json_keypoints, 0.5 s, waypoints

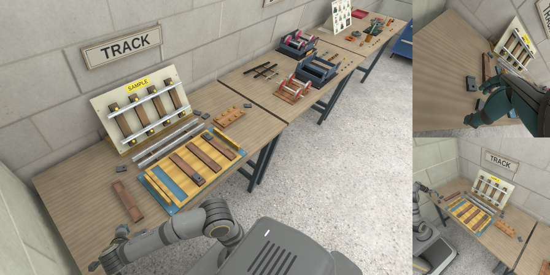R 385 282 60, 1 -1 -100, 85 -53 1, 58, tips 13 4 105, 18 74 105, 3 74 105. Base. Camera -5 290 969, 46 -49 -74, -69 -72 4
{"arm": {"points": [384.4, 284.1, 180.2, 352.2, 302.7, 59.7, 418.3, 261.8, 60.8], "thumb": [12.7, 3.7, 104.6], "index": [17.7, 74.1, 105.4], "middle": [3.3, 74.0, 105.4]}, "base": [0.0, 0.0, 0.000]}

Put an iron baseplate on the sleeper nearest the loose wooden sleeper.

{"arm": {"points": [384.9, 249.8, 175.5, 370.7, 284.4, 55.0, 399.1, 211.4, 56.1], "thumb": [12.7, 3.4, 104.6], "index": [17.7, 74.8, 105.4], "middle": [3.4, 74.2, 105.4]}, "base": [0.0, 0.2, 0.000]}
